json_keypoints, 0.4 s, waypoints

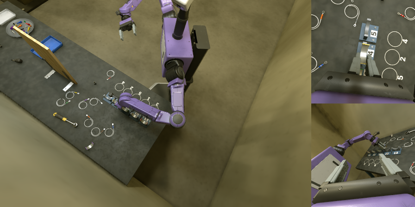R 374 -89 310, -13 99 -11, 91 7 -42, 94. L 454 337 85, 37 -26 -89, -56 -83 0, 19. Base. Camera 274 757 1132, -9 -37 -93, -100 3 8
{"right": {"points": [389.4, -207.1, 322.6, 322.2, -93.0, 333.7, 425.4, -84.6, 285.9]}, "left": {"points": [409.1, 368.3, 192.0, 442.7, 321.2, 85.1, 465.0, 353.7, 85.0]}, "base": [0.0, 0.0, 0.000]}

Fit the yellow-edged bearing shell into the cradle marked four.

{"right": {"points": [389.6, -207.4, 322.5, 322.5, -93.3, 333.6, 425.6, -84.9, 285.9]}, "left": {"points": [416.6, 363.2, 162.3, 452.9, 319.1, 55.6, 470.7, 345.1, 55.6]}}
